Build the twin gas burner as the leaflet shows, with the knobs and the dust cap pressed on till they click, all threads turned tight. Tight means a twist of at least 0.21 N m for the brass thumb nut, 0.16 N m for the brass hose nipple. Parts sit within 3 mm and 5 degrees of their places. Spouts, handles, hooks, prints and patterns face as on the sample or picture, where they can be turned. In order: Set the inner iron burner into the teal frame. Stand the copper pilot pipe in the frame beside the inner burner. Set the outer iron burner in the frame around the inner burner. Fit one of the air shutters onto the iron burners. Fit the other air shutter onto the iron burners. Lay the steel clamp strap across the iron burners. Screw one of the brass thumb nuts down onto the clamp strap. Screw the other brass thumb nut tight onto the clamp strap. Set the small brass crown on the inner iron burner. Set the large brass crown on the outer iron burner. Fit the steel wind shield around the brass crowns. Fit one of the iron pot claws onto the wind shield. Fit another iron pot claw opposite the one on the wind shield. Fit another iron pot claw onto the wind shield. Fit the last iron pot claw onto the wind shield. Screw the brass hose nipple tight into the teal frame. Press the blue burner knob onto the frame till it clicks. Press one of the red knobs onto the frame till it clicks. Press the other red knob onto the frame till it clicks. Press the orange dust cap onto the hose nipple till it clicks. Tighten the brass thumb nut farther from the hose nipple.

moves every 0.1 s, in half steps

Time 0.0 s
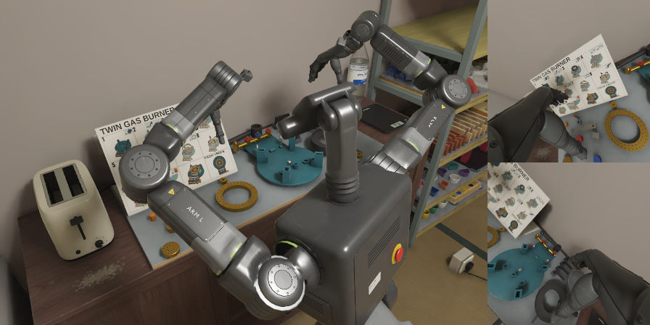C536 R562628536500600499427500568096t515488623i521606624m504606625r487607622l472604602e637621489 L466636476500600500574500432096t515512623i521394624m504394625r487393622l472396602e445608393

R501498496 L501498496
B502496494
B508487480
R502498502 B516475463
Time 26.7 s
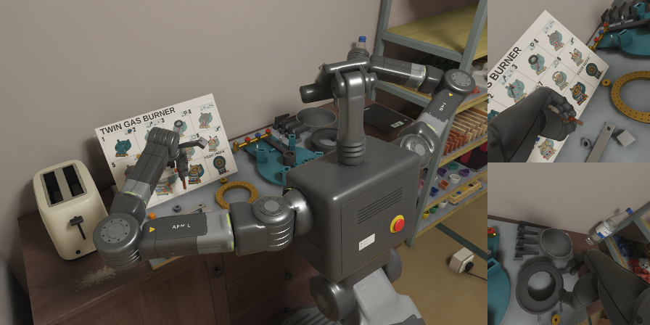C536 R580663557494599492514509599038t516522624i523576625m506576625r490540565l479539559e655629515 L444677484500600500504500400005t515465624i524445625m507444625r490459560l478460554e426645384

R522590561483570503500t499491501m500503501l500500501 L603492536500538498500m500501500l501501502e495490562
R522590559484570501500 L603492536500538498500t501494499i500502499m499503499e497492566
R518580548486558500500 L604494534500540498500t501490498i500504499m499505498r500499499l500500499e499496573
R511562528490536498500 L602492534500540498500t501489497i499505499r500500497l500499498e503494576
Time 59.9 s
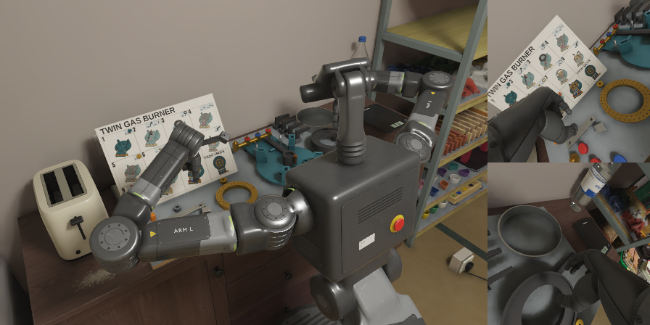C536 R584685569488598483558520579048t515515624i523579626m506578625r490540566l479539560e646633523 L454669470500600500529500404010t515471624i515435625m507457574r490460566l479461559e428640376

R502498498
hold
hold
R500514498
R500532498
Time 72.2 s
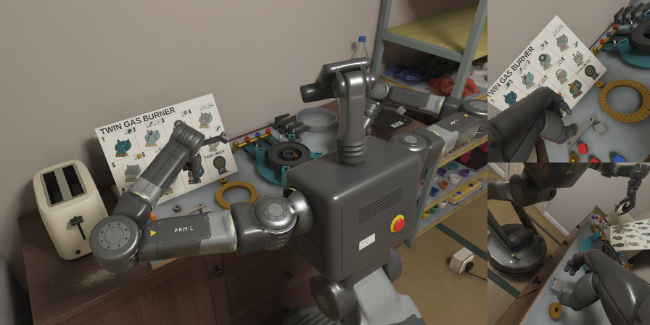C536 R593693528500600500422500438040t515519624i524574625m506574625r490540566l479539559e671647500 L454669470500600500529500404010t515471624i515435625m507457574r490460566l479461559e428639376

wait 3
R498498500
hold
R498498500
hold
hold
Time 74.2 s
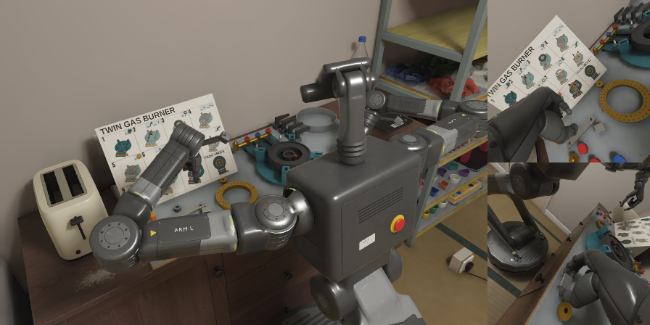C536 R593702528500600500422500438026t515526624i523568625m506567625r490540565l479539558e670647501 L454669470500600500529500404010t515471624i515435625m507457574r490460566l479461559e428639376

R500484500m500494498r500500497l501500497
R500470500t501513497i500493498m499492497r500500497l501501498
R498462498m499491497r500500497l501501498
R498464498i499493498r500500497l500500498
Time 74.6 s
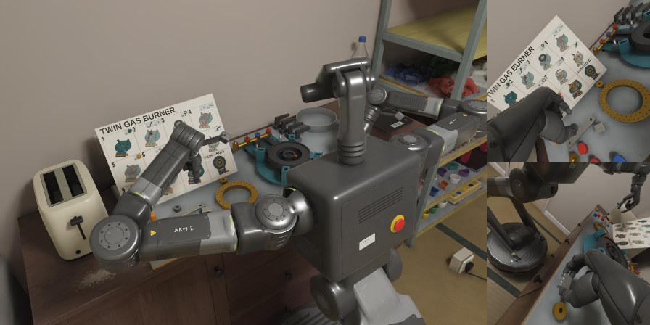C536 R593697528500600500422500438025t515527624i524567625m506566625r490540561l479540555e671647501 L454669470500600500529500404010t515471624i515435625m507457574r490460566l479461559e428639376

R500476500m500492498r500500497l500500498
hold
Rt500514497r500501497l500501498
hold
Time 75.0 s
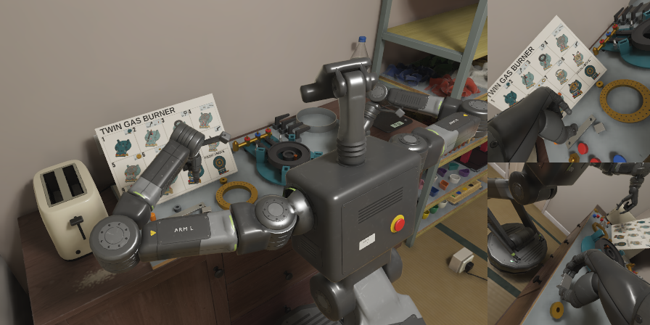C536 R593695528500600500422500438025t515527624i523567625m506566625r490541558l479540552e671647501 L454669470500600500529500404010t515471624i515435625m507457574r490460566l479461559e428639376

hold
R498480498t501514496r500501499l500501499
R496458499
R485434505
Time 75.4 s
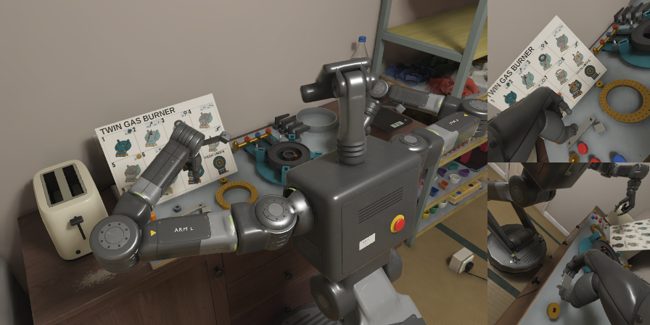C536 R592690529500600500422500438025t515527624i523567625m506566625r490542556l478542551e670647501 L454669470500600500529500404010t515471624i515435625m507457574r490460566l479461559e428639376

R471420513500502500500r499501499
R445426525
R425446534500502500500
R410472539498502500500
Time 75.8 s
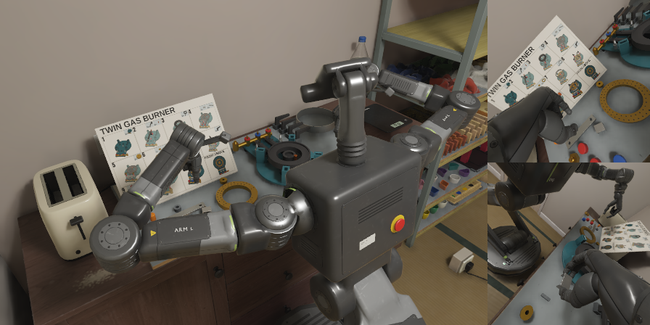C536 R580676534500600500421500439025t515527624i523567625m506566625r490542556l478542551e662645511 L454669470500600500529500404010t515471624i515435625m507457574r490460566l479461559e428639376

R403488542500504500500
R401498542500504500500e420486565
R403498542502504500500e419482557
R405498542502504500500
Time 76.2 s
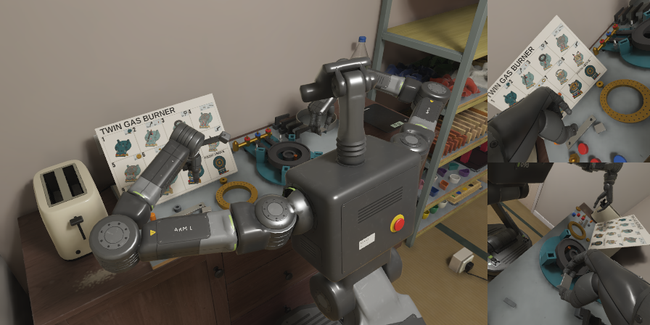C536 R560676543501600500419500441025t515527624i523567625m506566625r490542556l478542551e646642525 L454669470500600500529500404010t515471624i515435625m507457574r490460566l479461559e428639376

R403498542
R403498542500504502500
R403498542
R405498542502504500500e406492528
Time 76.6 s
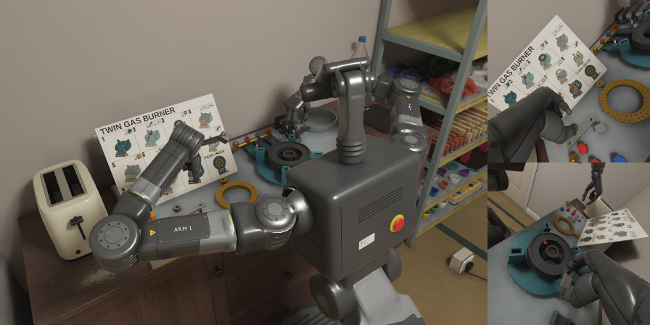C536 R539676552500600499418500443025t515527624i523567625m506566625r490542556l478542551e627641533 L454669470500600500529500404010t515471624i515435625m507457574r490460566l479461559e428639376

R405498542e399488523
R405502542502504500500e396492516
R408512541e397500508
R423538533502502502500e412514505
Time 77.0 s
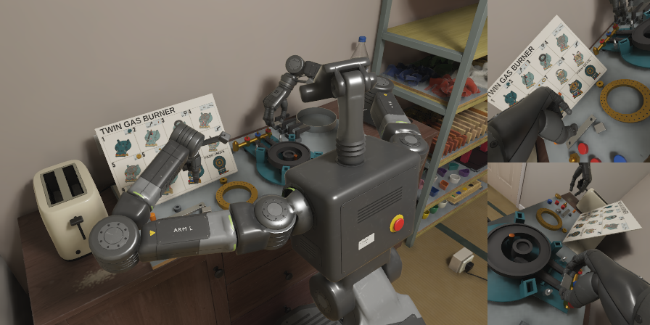C536 R520678560501600499417500445025t515527624i523567625m506566625r490542556l478542551e605640537 L453669470500600500529500404010t515471624i515435625m507457574r490460566l479461559e428639376

R445560525502502502500
R471564515
R491548507
R502524500
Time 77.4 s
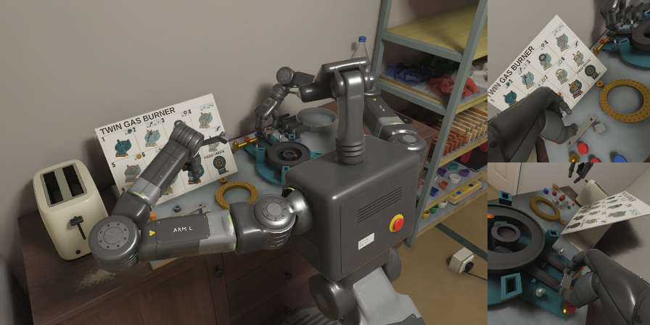C536 R514690563500600499416500445025t515527624i523567625m506566625r490542556l478542551e596645537 L453669470500600500529500404010t515471624i515435625m507457574r490460566l479461559e428639376

R504506499
hold
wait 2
R502498498
R502500498
